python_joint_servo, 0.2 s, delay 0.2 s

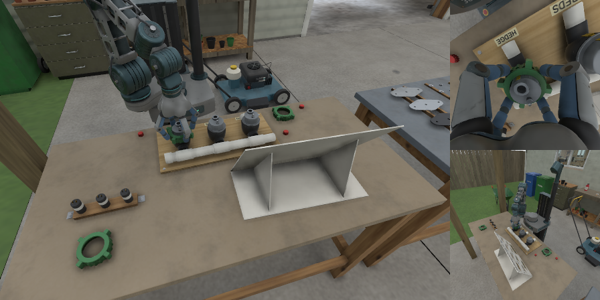R joints 50 -85 -11 139 0 52 16, 358 2 90, 0 0 -100, 95 31 0, 81, tips 0 -51 157, 51 0 157, 0 49 157, -49 0 157. Torso joints 584. Base. Camera 1021 -11 647, -67 19 -72, 28 96 -1
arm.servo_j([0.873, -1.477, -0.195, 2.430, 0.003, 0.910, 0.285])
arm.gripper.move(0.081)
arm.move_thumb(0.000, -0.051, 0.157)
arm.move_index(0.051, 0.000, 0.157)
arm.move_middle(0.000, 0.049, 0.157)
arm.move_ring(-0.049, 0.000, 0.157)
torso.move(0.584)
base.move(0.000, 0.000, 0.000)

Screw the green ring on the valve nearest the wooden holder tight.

arm.servo_j([0.823, -1.436, -0.230, 2.463, -0.002, 0.905, 1.227])
arm.gripper.move(0.066)
arm.move_thumb(0.000, -0.042, 0.155)
arm.move_index(0.034, 0.000, 0.154)
arm.move_middle(0.000, 0.034, 0.154)
arm.move_ring(-0.034, -0.001, 0.154)
